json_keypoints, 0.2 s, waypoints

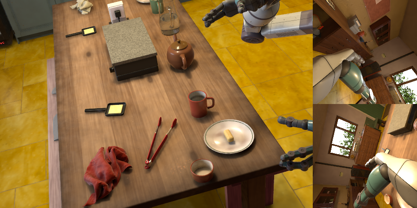R 663 -183 453, 64 76 12, 74 -57 -35, 119, tips 21 -14 152, 30 130 154, 6 130 155. L 691 358 313, 92 -39 1, -39 -91 13, 119, tips 21 13 152, 30 -130 154, 6 -130 154. Camera 1119 1114 1153, -9 -78 -62, -96 23 -15
{"right": {"points": [585.9, -273.3, 439.3, 611.7, -142.7, 477.9, 714.5, -222.4, 428.7], "thumb": [21.2, -13.5, 151.9], "index": [30.0, 129.5, 153.6], "middle": [5.7, 130.2, 154.5]}, "left": {"points": [580.5, 404.5, 311.4, 663.9, 294.2, 321.8, 717.9, 421.1, 304.1], "thumb": [21.3, 13.5, 151.9], "index": [30.0, -129.6, 153.6], "middle": [5.8, -130.1, 154.5]}}

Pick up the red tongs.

{}
